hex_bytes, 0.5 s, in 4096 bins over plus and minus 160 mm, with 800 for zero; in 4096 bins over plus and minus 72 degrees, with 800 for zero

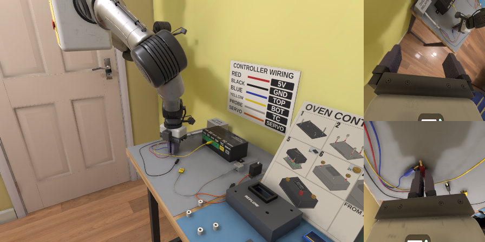R -37 443 772, 0 100 0, 81 0 -59, 7. L -36 134 1174, 39 80 -46, -54 -21 -81, 94. Base. Camera 460, 0 38 92, 100 1 0

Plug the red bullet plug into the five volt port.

8F194368A8017FF91EFF4800800800800800800000800800800
